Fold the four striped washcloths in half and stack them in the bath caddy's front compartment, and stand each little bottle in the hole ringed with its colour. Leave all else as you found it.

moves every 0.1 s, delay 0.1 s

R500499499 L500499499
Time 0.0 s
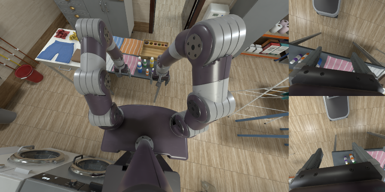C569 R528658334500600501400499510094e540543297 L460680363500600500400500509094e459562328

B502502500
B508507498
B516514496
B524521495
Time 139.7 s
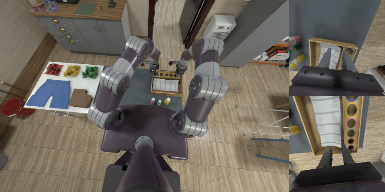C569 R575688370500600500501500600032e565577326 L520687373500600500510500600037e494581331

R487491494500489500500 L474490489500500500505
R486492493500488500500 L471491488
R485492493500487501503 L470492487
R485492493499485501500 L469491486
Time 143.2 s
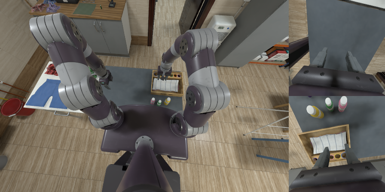C569 R538673353500600500400500509048e544560313 L436671338500600500510500600061e445550311

hold
L501499498
hold
hold
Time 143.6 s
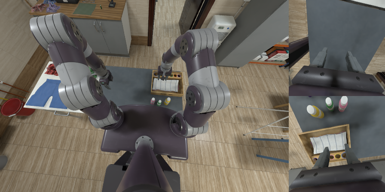C569 R539674353500600500400500509048e544560313 L437671338500600500510500600061e445550311

B497499500
B488498500
B475495500
R501497494 B462493500
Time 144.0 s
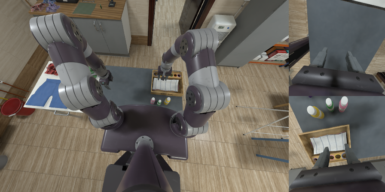C569 R539674353500600499400500509048e544560311 L437671337500600500510500600061e445550308

B452491500
B445489500
B441488500
B441489500
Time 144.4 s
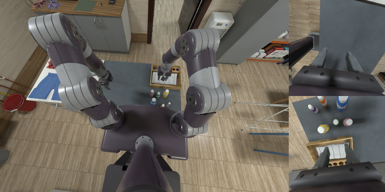C569 R539673352500600500400500509048e544559312 L437671337500600500510500600061e445549310

B445490500
B451491500
B459492500
B471494500
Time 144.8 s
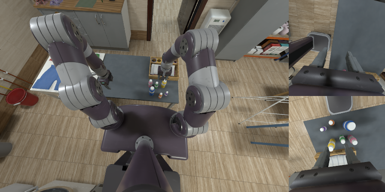C569 R539673354500600500400500509048e544560314 L437671338500600500510500600061e445550312

B484497500
B495498501
B499493506
B498485513
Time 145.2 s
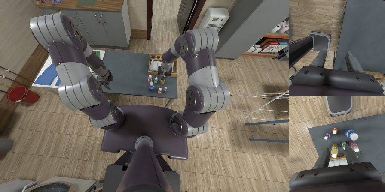C569 R538673355500600500400500509048e544560316 L437670339500600501510499600061e445550313

B495477520
B492470527
B491463534
B490456540
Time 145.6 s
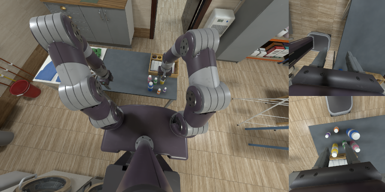C569 R540674352500600499400500509048e547559311 L438671337500600500510500600061e448549307

B489450545
B488445550
B488441553
B488437557
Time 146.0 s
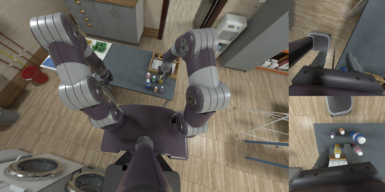C569 R539673353500600500400500509048e545560313 L437671338500600500510500600061e446550311

B487434559
B486432560
B486432561
B487433561
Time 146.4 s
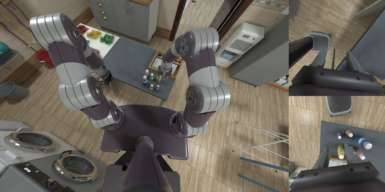C569 R539673354500600500400500509048e545560314 L437671338500600500510500600061e445550311

B487435559
B488437557
B488440554
B488444550
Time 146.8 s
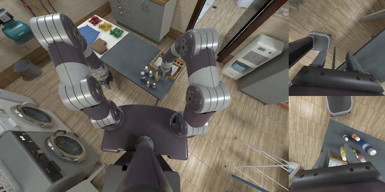C569 R539673354500600500400500509048e546560314 L437671338500600500510500600061e447550309

B489449546
B491455541
B492462534
B493469528
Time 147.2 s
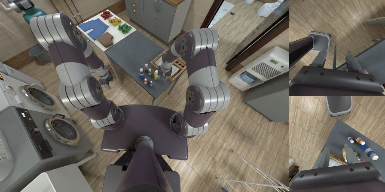C569 R538673354500600500400500509048e545560314 L436671338500600500510500600061e445550310

B494477522
B496485514
B498492507
B500495505
